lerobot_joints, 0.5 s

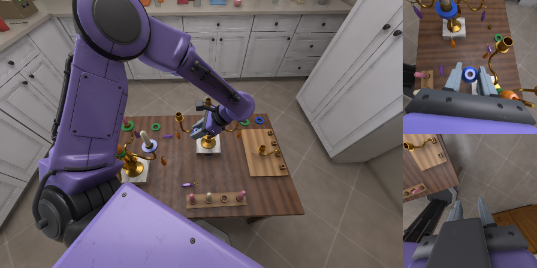R joints 101 60 101 87 -28 -144 63, 522 -360 407, 0 0 -100, 39 -92 0, 35. L joints 138 9 32 108 -23 -99 15, 414 222 269, -21 60 -77, 95 32 -1, 34. Torso joints 760. Base. Head 29 54. Camera 114 34 746, 51 28 -81, 48 -88 0
{"right_j1.pos": 101.0, "right_j2.pos": 60.1, "right_j3.pos": 101.2, "right_j4.pos": 87.4, "right_j5.pos": -27.8, "right_j6.pos": -144.5, "right_j7.pos": 63.1, "right_grip.pos": 38, "left_j1.pos": 137.6, "left_j2.pos": 9.4, "left_j3.pos": 31.6, "left_j4.pos": 108.1, "left_j5.pos": -23.0, "left_j6.pos": -99.4, "left_j7.pos": 15.5, "left_grip.pos": 37, "t1.pos": 760.1, "forward.pos": 0.0, "left.pos": 0.0, "turn_left.pos": 0.0, "pan.pos": 28.6, "tilt.pos": 54.3}

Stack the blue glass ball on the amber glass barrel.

{"right_j1.pos": 101.1, "right_j2.pos": 60.0, "right_j3.pos": 101.1, "right_j4.pos": 87.3, "right_j5.pos": -27.8, "right_j6.pos": -144.5, "right_j7.pos": 63.1, "right_grip.pos": 38, "left_j1.pos": 136.6, "left_j2.pos": 15.3, "left_j3.pos": 40.2, "left_j4.pos": 98.8, "left_j5.pos": -41.5, "left_j6.pos": -104.5, "left_j7.pos": -11.4, "left_grip.pos": 26, "t1.pos": 760.0, "forward.pos": 0.0, "left.pos": 0.0, "turn_left.pos": 0.0, "pan.pos": 28.5, "tilt.pos": 54.3}
